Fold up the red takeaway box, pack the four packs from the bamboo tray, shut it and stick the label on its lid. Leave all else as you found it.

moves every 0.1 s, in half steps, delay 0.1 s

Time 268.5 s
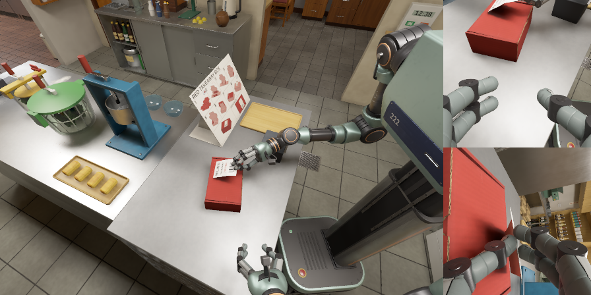C550 R510670367413526458468405507000t500492645i512504647m488507646e641648397 L519663290489559580599500513040t500530645i512472646m488473647e604641252

R513520499497500486500
R513520499497500481500
R512516498494500478500
R509514499494500478500
R506508502498500484500
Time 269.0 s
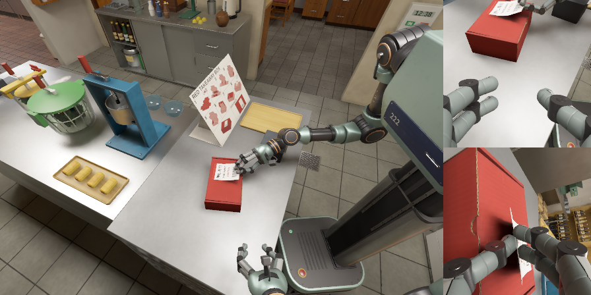C550 R513675367418538457454412510000t500492645i512504647m488507646e641648397 L520663290489559580599501513040t500530645i512472646m488473647e604641252

hold
hold
hold
hold
hold
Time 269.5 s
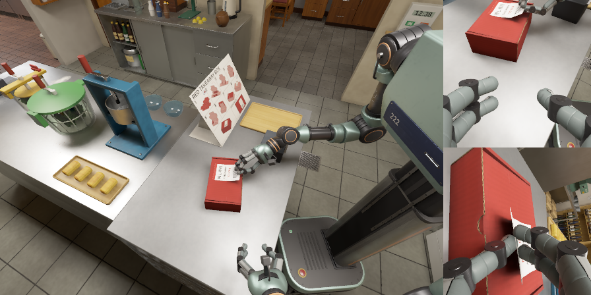C550 R514676367420542457450414510000t500492645i512504647m488507646e640648398 L520663290489559580599501513040t500530645i512472646m488473647e604641252

hold
hold
R487486499494488478500t500502499i500498499m500498499
R472476499492480458500t500501500i500499500m500499500
R464478504492484445500t500498500i500502500m500502500
R467490506492492440500t500497500i500503500m500503500
